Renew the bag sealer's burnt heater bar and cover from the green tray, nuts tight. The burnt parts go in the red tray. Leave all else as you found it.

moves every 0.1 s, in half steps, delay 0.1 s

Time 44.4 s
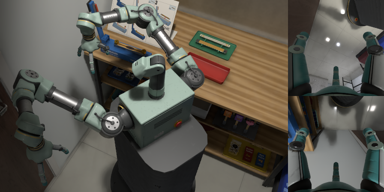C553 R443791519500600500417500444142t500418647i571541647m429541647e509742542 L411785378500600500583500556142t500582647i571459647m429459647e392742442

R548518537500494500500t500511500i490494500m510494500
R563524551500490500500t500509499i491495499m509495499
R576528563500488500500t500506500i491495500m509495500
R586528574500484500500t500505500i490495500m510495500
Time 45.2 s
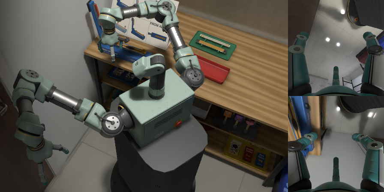C553 R466800541500600500426500433095t500440647i546527647m454527647e532747557 L411785378500600500583500556142t500582647i571459647m429459647e392742442

R590522582500484500500t500508500i490494500m510494500
R593524578500484500500t500508500i490494500m510494500
R596526576500484500500t500508500i489494500m511494500
R597528572501484498500t500511500i490495500m510494500
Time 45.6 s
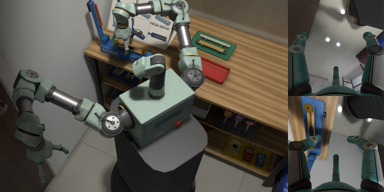C553 R482804555500600500433499426070t500450647i534520647m466520647e550750563 L411785378500600500583500556142t500582647i571459647m429459647e392742442

R599530568501484498500t500512500i495497500m505497500
R596532562500484500500t500512500i497498500m503498500
R584534554500488500500t500505500
R566534541500490500500t500511497i484491494m516491494
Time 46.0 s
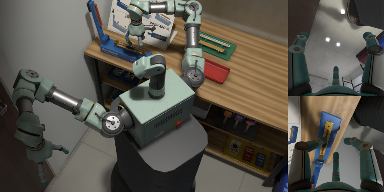C553 R499810568500600499441499419050t500464647i527516647m473516647e567754565 L411785378500600500583500556142t500582647i571459647m429459647e392743442

R543530526t500504500i499500500m501500500
R523522512502496501500t500509497i491495496m509495496
R510512504t500500501i507504502m493504502
hold
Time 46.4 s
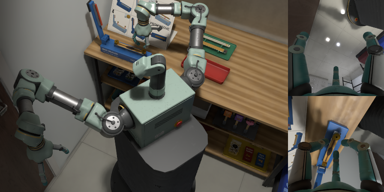C553 R506816573499600500444499417032t500472645i519511644m481511644e576758565 L411785378500600500583500556142t500582647i571459647m429459647e392743442

hold
hold
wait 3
R503494499
hold
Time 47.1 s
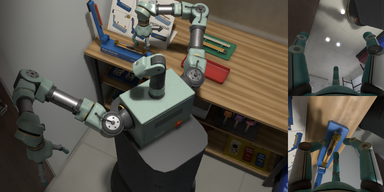C553 R506816573499600500444500417043t500470646i526515646m474515646e576758565 L411785378500600500583500556142t500582647i571459647m429459647e392743442

hold
hold
R504504498500516500500
R505512496499536497500
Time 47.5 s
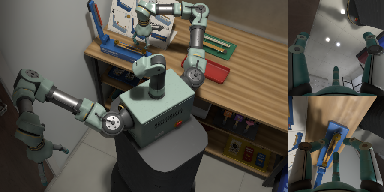C553 R506815573499600500444500417043t500470646i526515646m474515646e577758565 L411785378500600500583500556142t500582647i571459647m429459647e392743442

R506520494499558497500
R506524494498568499500
R506530494500574500500
R505534496500576500500
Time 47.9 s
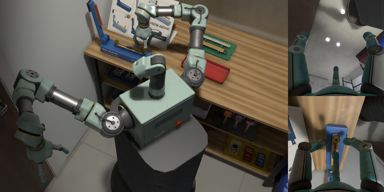C553 R507819572501600499419500441044t500470646i526515646m474515646e577761566 L411785378500600500583500556142t500582647i571459647m429459647e392743442

R504536498500568500500
R503534499500558500500
R503530499500540500500
R501522498500524500500
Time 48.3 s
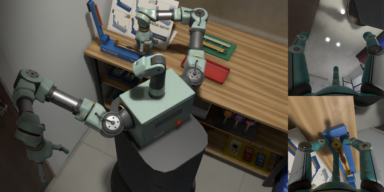C553 R507826572501600499402500478044t500470646i526515646m474515646e577767567 L411785378500600500583500556142t500582647i571459647m429459647e392743442

R501512498502510501500
hold
hold
R503498499500500500500
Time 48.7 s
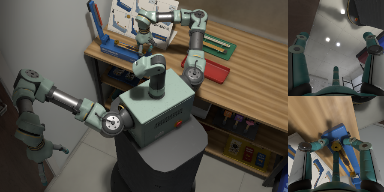C553 R507828572500600500401500485044t500470646i526515646m474515646e577769567 L411785378500600500583500556142t500582647i571459647m429459647e392743442

hold
Rt500504500i497498500m503498500
R501496498500498500500
R501494498t500504500i496498500m504498500
R502494497500496500500t500504500i496498500m504498500
Rt500504500i497498500m504498500
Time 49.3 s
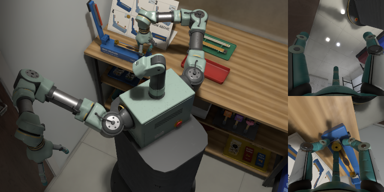C553 R507828572501600500401501485037t500474646i523513646m477513646e577769567 L411785378500600500583500556142t500582647i571459647m429459647e392743442

Rt500504500i496498500m504498500
R501498498500494500500t500504500i496498500m504498500
R501498498500456500500t500504500i496498500m504498500
R501498498500412500500t500504500i496498500m499500500
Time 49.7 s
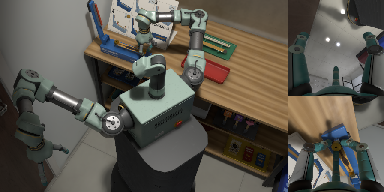C553 R507828572501600500402501483027t500479646i519511646m481511646e577769567 L411785378500600500583500556142t500582647i571459647m429459647e392743442

R501498498499380502500t500504500i496497500
R501496498499370502500t500502499i498498499m505498498
R501496498500368500500t500508496i491494495m515493494
R500496500502366501500t500514493i484490490m521489490
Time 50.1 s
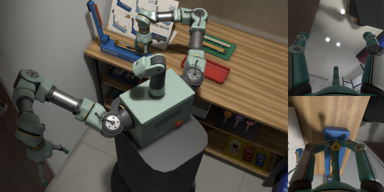C553 R507828571500600499430500429024t500481647i516510647m480511647e577766566 L411785378500600500583500556142t500582647i571459647m429459647e392743442

R501498498500366500500t500516492i482489488m521488488e495476497
R501496498500368500500i482490489m520489489
R501496498500368500500
R501496498500368500500i482491490
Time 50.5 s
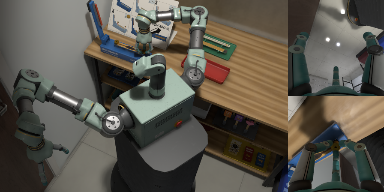C553 R507828572501600500504500400020t500482646i515508645m483509646e577762566 L411785378500600500583500556142t500582647i571459647m429459647e392742442

R502496497500368500500
R502496497500368500500
R502496497500368500500
R502496497500368500500
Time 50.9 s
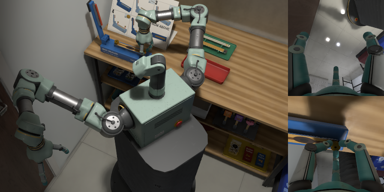C553 R507828572500600501575500434021t500482646i515508645m483509646e577760565 L411785378500600500583500556142t500582647i571459647m429459647e392743442

R503496495500368500500
R503496495500368500500
R503496495500366500500
R503496495500366500500i481492490m518488489
